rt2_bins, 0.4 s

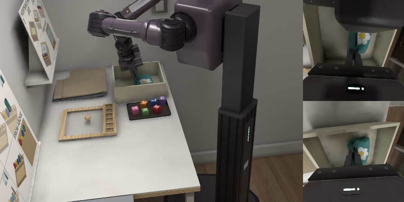R 517 -88 93, -24 -7 -97, -72 -65 23, 7. L 451 -15 94, -10 -23 -97, -72 -65 23, 5. Base. Camera -719 1446 1096, 51 -69 -52, -82 -57 -5

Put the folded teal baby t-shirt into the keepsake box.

0 138 137 111 133 124 128 243 137 136 112 132 123 127 255 128 128 128
